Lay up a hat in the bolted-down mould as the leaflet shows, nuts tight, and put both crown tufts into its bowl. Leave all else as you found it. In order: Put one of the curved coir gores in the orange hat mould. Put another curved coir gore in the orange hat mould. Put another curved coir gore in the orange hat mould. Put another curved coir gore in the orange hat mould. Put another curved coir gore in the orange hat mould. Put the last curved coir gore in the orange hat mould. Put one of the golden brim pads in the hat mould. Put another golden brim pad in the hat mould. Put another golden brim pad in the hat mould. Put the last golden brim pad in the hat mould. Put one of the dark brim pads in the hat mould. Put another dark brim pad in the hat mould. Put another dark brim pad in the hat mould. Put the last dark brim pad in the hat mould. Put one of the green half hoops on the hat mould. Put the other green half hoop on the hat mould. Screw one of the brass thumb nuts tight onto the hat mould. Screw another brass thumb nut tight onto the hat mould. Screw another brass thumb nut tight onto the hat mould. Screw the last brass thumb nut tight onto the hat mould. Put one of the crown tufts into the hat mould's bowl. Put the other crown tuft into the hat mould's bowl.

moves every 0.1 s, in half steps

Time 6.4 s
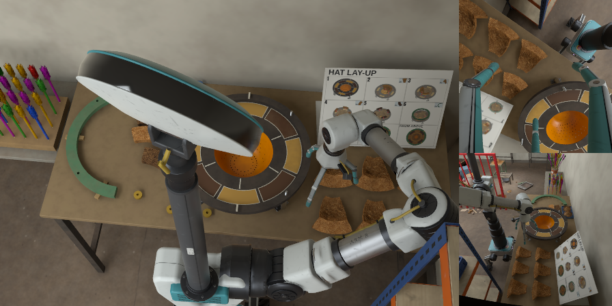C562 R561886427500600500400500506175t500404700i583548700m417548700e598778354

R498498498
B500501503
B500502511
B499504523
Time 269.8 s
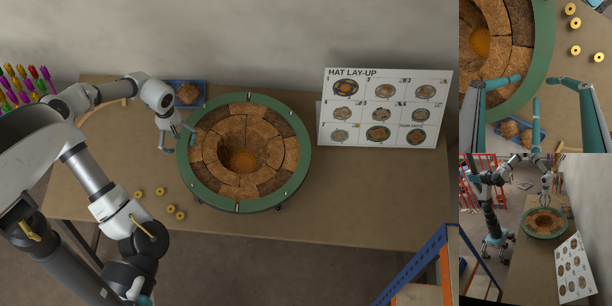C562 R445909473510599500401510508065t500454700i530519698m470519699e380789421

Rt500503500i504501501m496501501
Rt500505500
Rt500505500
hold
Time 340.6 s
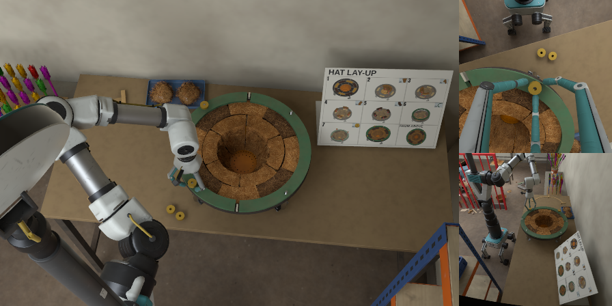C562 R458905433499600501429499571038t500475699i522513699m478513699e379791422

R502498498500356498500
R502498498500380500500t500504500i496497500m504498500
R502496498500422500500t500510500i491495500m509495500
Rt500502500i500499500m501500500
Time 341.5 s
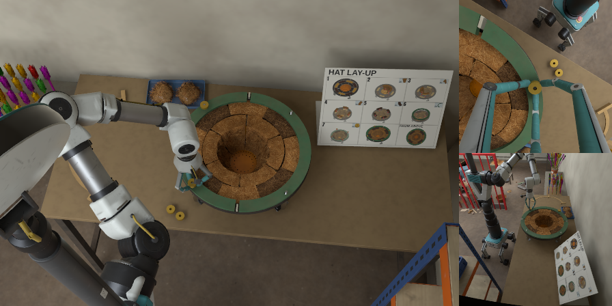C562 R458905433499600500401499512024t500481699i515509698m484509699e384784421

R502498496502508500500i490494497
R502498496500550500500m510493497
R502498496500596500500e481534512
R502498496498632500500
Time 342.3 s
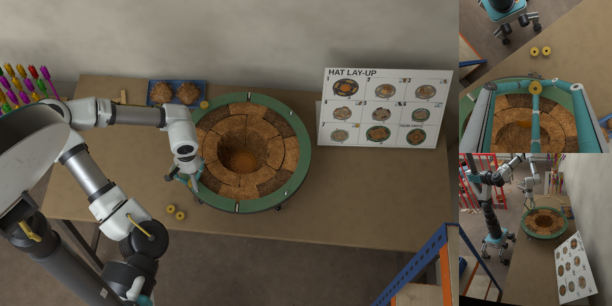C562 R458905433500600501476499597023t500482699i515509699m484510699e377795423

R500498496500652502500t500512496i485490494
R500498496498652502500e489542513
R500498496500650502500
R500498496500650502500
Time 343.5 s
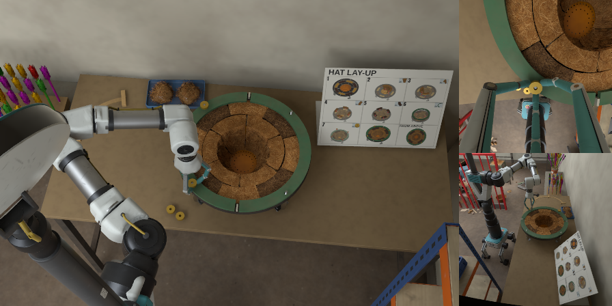C562 R458906433499600500566500425024t500481698i516508699m485509699e371814426

R500496498500650500500t500508498i486493495m511491496e496524502
R500496498500650500500i487494496m510492496
R502498498500650500500t500509498i484492495m511491496
R502498496500650500500t500510497i482491494m513491495
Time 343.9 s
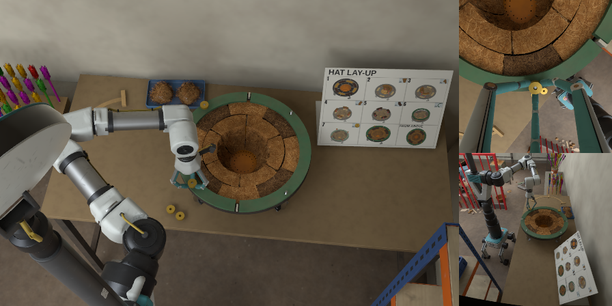C562 R458906433500600500484500401023t500481699i516508699m484508699e370818426

R500498498500652500500t500508498i488495496m510494497
R502498498500652502500m509495497
R502496498500644502500t500506498i491496497m507496497
R502496496500604502500t500502499i497498499m503498499
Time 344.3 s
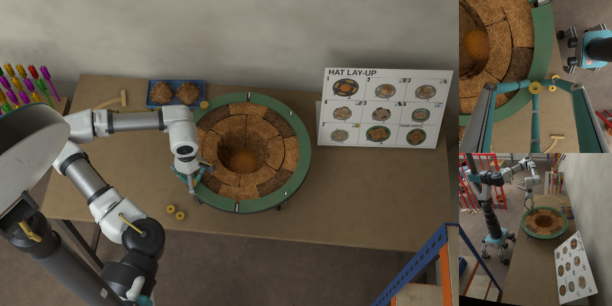C562 R458906433500600501415500448024t500481699i516508699m484509699e370822427

R502498496500558500500t500499500i501500500m500500499
Rt500499500i501501500m499500500
Rt500499500i501501500m499501500
Rt500498500i502501500m498501500
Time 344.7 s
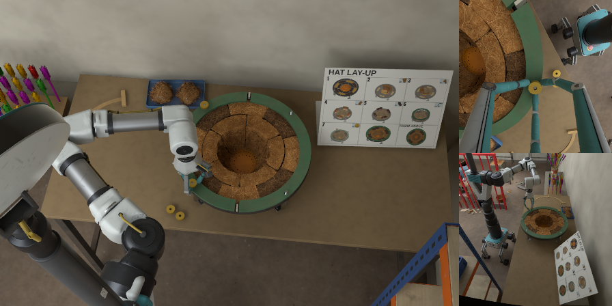C562 R458906433500600501407500462028t500478699i518509699m482510699e369823427

Rt500497500i503502500m498501500
Rm498501500
R500496498i502502500m497502500
R500496498500474500500
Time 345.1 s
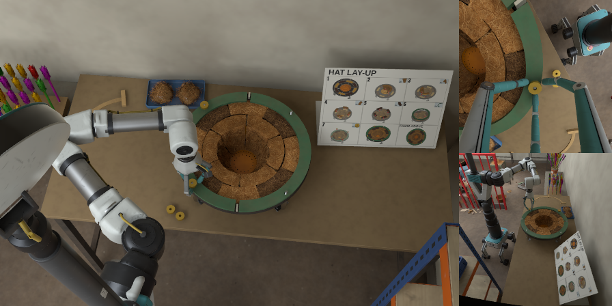C562 R458906433500600501408500462035t500476699i521511699m479511699e369823427

R500496498500426500500i501502501m498501501
R502498498500384500500t500499501m499501501
R502498498500360500500
R502498498500352500500
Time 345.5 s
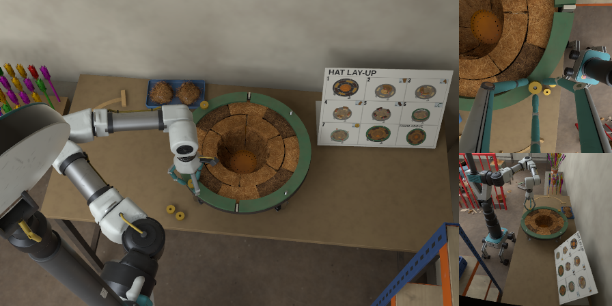C562 R458905433500600500450500413038t500475700i522513700m478513700e370821427

R502498498502350500500
R502498498502350500500
R502498496502350500500e506472500
R502498496502350500500
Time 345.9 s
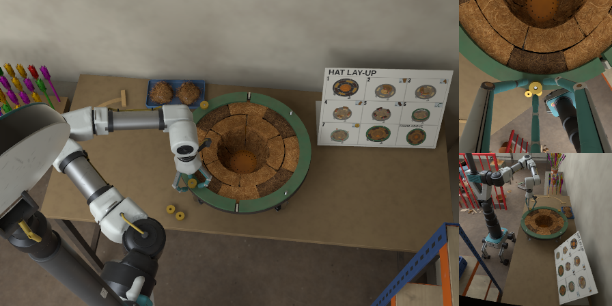C562 R458906433499600500535501406038t500475700i522513700m478513700e370817427

R500498498502350500500
R502498498502350500500
R502498498500350498500
R502498498500350498500
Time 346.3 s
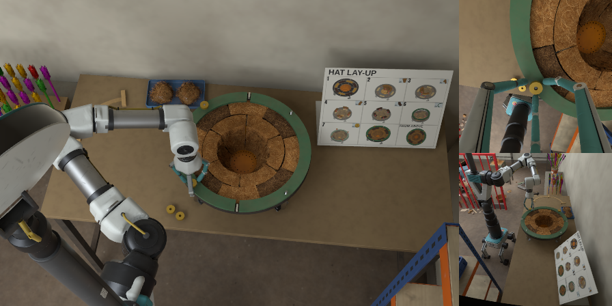C562 R458906433500600500595500468038t500475700i522513700m478513700e371812426

R500496498502348500500
R502496498502348500500e510464497
R502498496502350500500
R502498496500350500500
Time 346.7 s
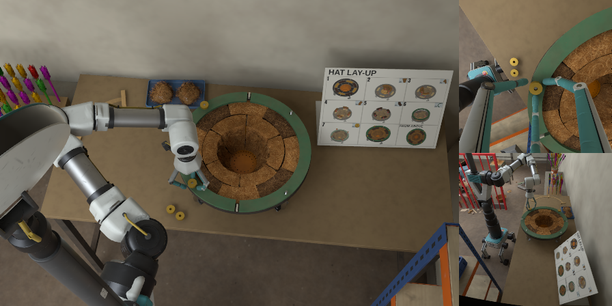C562 R458906433499600501585500553038t500475700i522513700m478513700e373807425

R500498498500350500500
R502498498500350500500
R502498498502350498500
R502496498502350498500
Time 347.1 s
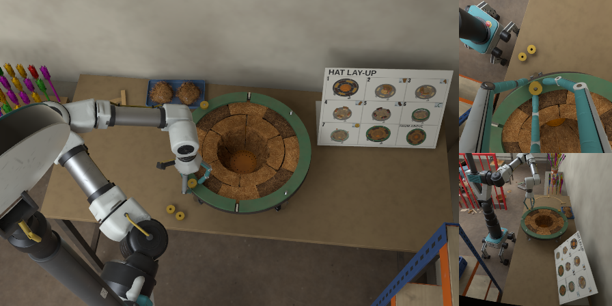C562 R458906433500600500512500599038t500475700i522513700m478513700e375801424

R502496498502350500500e520456494
R502498496500350500500
R502498496500350500500
R502498498502350500500
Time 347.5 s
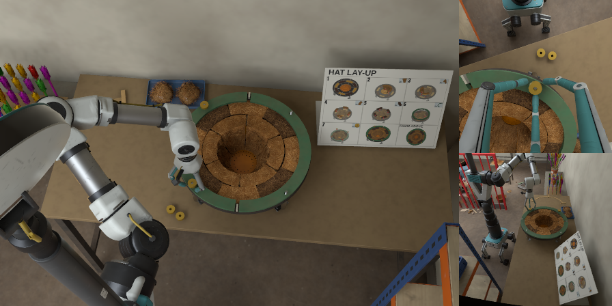C562 R458905433499600500431499572038t500475700i522513700m478513700e379793423

R500498498502350498500
R502498498502374498500t500506500i495497500m505497500e527460492
R502498498500420498500i491495500m510495500
R502498498500462500500t500506500i495497500m505497500
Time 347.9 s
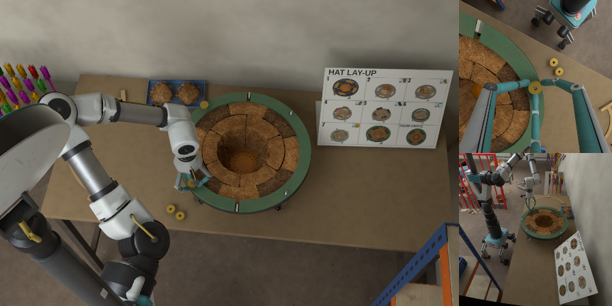C562 R458905433500600500401500515026t500480700i516510700m483510700e383785421

Rt500506500i495497500
Rt500506498i494496497m507496497
Rt500510496i487492495m514492495
Rt500514494i482489492m519489492
Rm518490493
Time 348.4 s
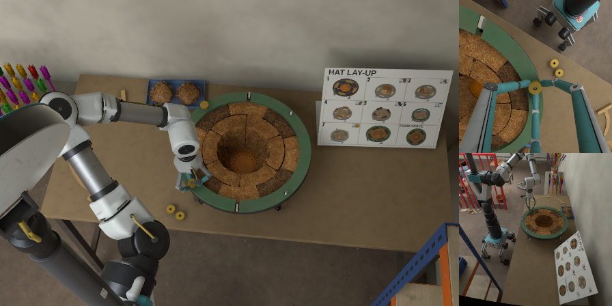C562 R458906433499600500401499512023t500482699i515509699m485509699e383785421

R502496496500508500500
R502496496500550500500
R500496496500596500500
R500496496500632500500
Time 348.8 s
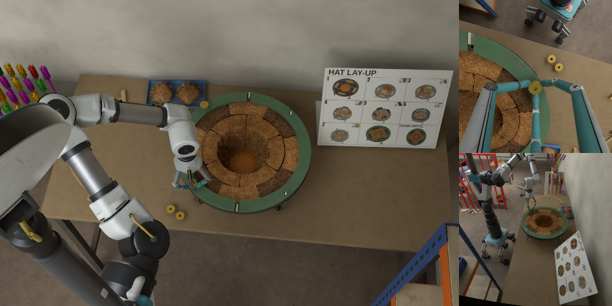C562 R458906433500600500410500544023t500482699i515509699m485510699e381787422

R500496496500644500500
R502496496500650502500
R502496496500650502500e483546513
R502496496498650502500
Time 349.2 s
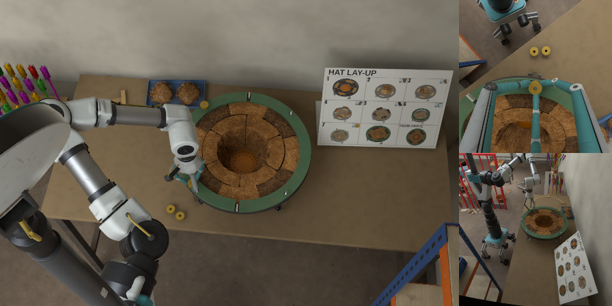C562 R458906433500600501476499597023t500482699i515509699m485510699e377796423

R500496496498650502500m516488493
R500496496498650502500
R500496496500650500500
R500496496500650500500
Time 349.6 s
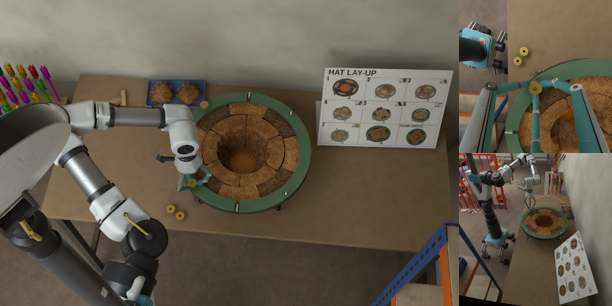C562 R458906433500600500560500580023t500482699i515510699m485510699e374804425

R500496496500650500500e491536507
R500496496500652502500
R500496496500652502500
R500496496500650502500
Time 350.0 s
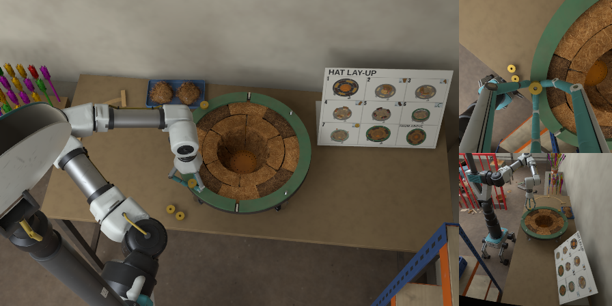C562 R458906433500600500600500503023t500482699i515510699m485510699e372809426

R500496496500650502500
R498496496500650502500
R498496496500650502500
R498496498500650500500
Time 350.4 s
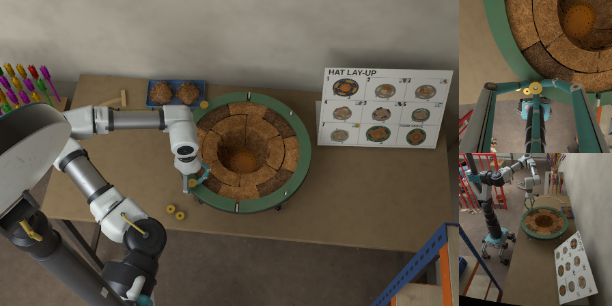C562 R458906433500600501566501425023t500482699i516509699m486510699e371815426

R500496498498650500500
R500496498500650502500
R500496498500652502500
R500494498500652502500t500513497i482489493m515487494
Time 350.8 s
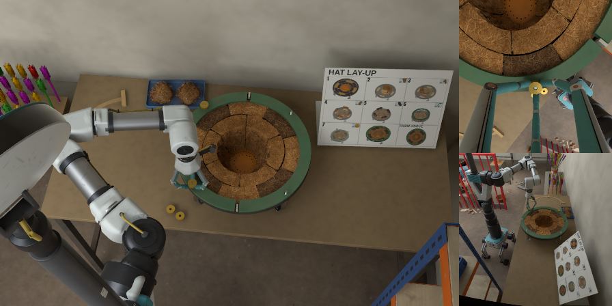C562 R458906433500600500484500401023t500482699i516509699m486510699e370819427

R500494498500650500500
R500496498500650500500
R500496498500642500500t500510497i486492495m511491496
R502496498500604502500t500504499i495498499m504497499
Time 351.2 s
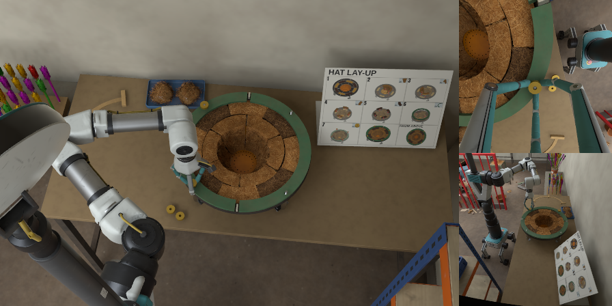C562 R458906433500600501415500448023t500481699i516508699m485509699e369823427

R502496498500558502500t500500499i500501500m500501500
Rt500499500i501501500m499501500
Rt500498500i501501500m498501500
R502496496500502500500t500498500i502501500
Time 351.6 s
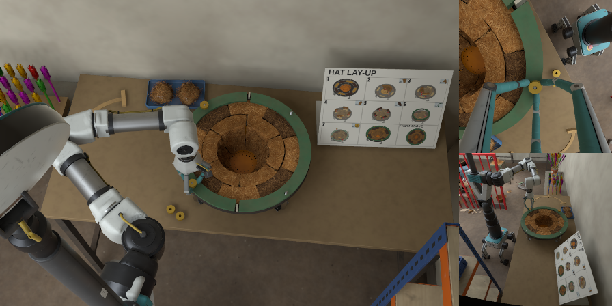C562 R458906433499600501407500462028t500478700i518509700m484511700e370823427

Rt500495500i504503500m495502500
Rt500497500
Rt500498500m496501500
R502498498500474500500i501501500
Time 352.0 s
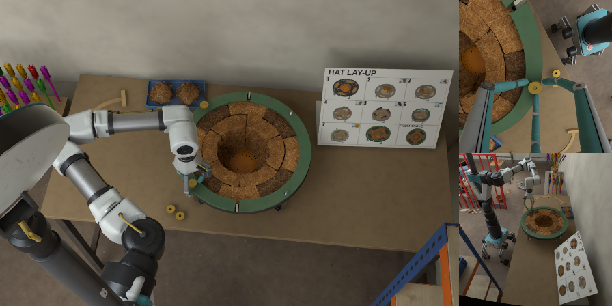C562 R458906433499600501407500462037t500475699i521512700m479513700e370823427

R502498498500426500500e500486500
R500498498500384500500
R500498498502360500500
R502498498502352500500
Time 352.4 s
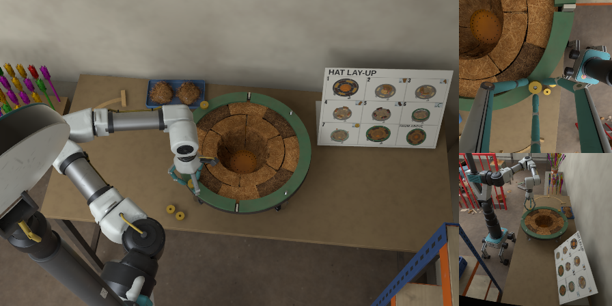C562 R458906433499600500450500414037t500475699i522512700m478513700e370820427

R502498498502350500500
R502498496502350498500
R502498498502350498500
R500496496502350500500
